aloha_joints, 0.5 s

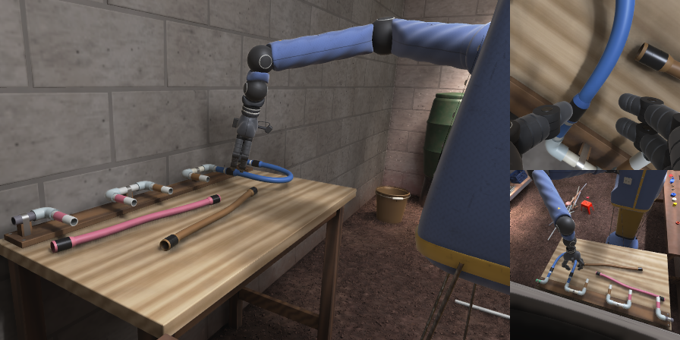R joints 103 33 -110 94 -70 -5 21, 898 -184 103, 28 -3 -96, -62 76 -20, 51, tips 0 -37 176, 15 36 178, -15 36 178. Torso joints 624. Base. Camera -27 760 395, 65 -72 -24, -74 -67 4
[1.798, 0.571, -1.922, 1.646, -1.221, -0.094, 0.359, 0.33, 0.000, -0.037, 0.176, 0.015, 0.036, 0.178, -0.015, 0.036, 0.178, 0.624, 0.000, 0.000, 0.000]

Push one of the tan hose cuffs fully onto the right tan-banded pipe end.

[1.871, 0.455, -2.052, 1.680, -1.269, -0.040, -0.024, 0.33, 0.000, -0.037, 0.176, 0.015, 0.036, 0.178, -0.015, 0.036, 0.178, 0.624, 0.000, 0.000, 0.000]
